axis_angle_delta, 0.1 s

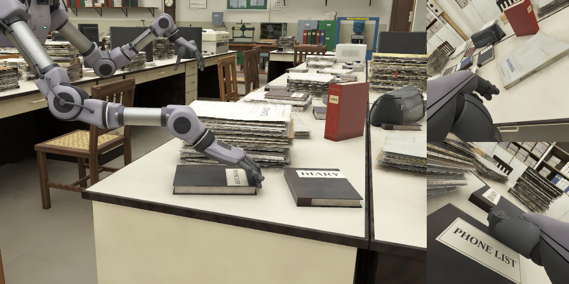R 663 -418 17, 19 1 -98, 96 -19 19, 4, tips 54 89 72, 26 108 123, 5 107 125, -16 109 121, -44 119 89. L 594 424 239, 0 0 -100, -100 0 0, 96, tips 15 12 123, 26 -105 124, 5 -106 125, -16 -106 122, -40 -102 103. Camera 467 -1444 431, 12 95 -28, 99 -12 2

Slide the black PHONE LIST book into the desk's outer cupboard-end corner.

right position: -1.9 0.5 -0.4; rotation: 0.32 0.94 -0.13 0.6; gripper: 0.2; thumb: -0.1 0.0 0.0; index: 0.0 -0.3 0.1; middle: 0.0 -0.1 0.0; ring: 0.0 -0.3 0.1; little: 0.0 -0.1 0.1
left position: -0.2 0.1 -0.1; rotation: 0.49 0.87 -0.04 0.1
